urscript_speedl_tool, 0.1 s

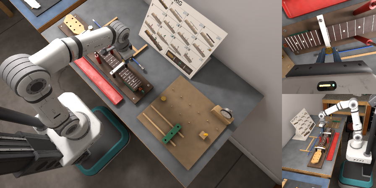R -98 801 450, 0 100 0, -57 0 82, 24. Camera 891, -2 95 31, 100 2 0

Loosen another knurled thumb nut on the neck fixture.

speedl(in_tool([0.000, 0.000, 0.000, 0.00, 0.00, 0.07]), a=5)
rq_move(176)
